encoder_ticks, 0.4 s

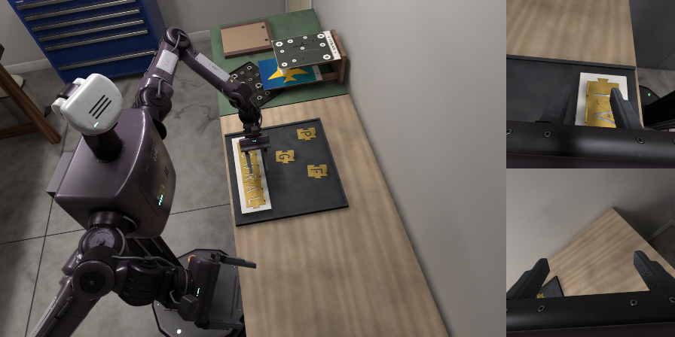R joints 74 106 -20 143 -74 14 -14, 404 -309 1432, 79 11 -60, -20 -89 -42, 110. L joints 50 92 -87 114 -29 29 -145, 360 258 1050, 16 -74 -65, -98 -22 1, 50. Torso joints 918. Base. Camera 524 -518 2194, -13 56 -82, 99 8 -10
2884,3257,1815,3672,1209,2209,1889,110,2620,3095,1063,3347,1713,2382,402,50,918,0,0,2048

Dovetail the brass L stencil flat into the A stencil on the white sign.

done
